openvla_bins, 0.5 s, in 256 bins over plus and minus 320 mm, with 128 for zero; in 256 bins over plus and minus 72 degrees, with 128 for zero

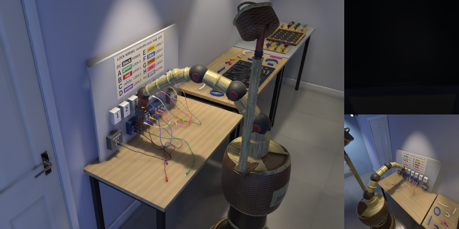R -215 86 2358, -14 79 60, 53 -45 72, 19. Base. Camera 1453, 1 -84 -54

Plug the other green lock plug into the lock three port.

133 124 122 128 128 128 48 128 128 128
